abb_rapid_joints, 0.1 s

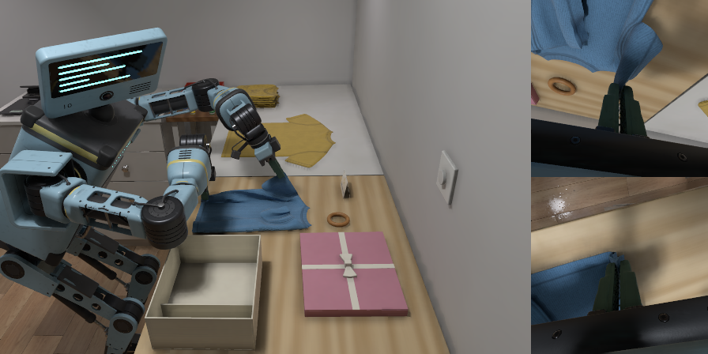R joints 120 23 -80 116 88 -83 92, 421 9 837, 1 28 -96, -1 96 28, 4. L joints 135 12 -92 77 -106 82 -110, 662 25 903, 46 1 -89, -6 100 -1, 4. Torso joints 279. Base. Camera 694 -1177 1581, -6 87 -50, 100 4 -4
T_ROB_R: MoveAbsJ [119.8,22.7,-80.4,115.6,87.9,-83.0,92.0], vmax, fine, tool0;
T_ROB_R: g_MoveTo 4.2;
T_ROB_L: MoveAbsJ [135.0,11.5,-91.8,77.1,-105.8,81.9,-109.7], vmax, fine, tool0;
T_ROB_L: g_MoveTo 4.0;
Set_torso [278.5];
Set_base [0.0,0.0,0.0];

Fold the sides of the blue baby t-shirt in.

T_ROB_R: MoveAbsJ [118.2,25.6,-79.1,117.3,87.8,-80.6,90.6], vmax, fine, tool0;
T_ROB_R: g_MoveTo 4.5;
T_ROB_L: MoveAbsJ [135.1,8.8,-92.2,75.0,-105.9,81.4,-113.9], vmax, fine, tool0;
T_ROB_L: g_MoveTo 3.9;
Set_base [0.0,0.1,0.0];
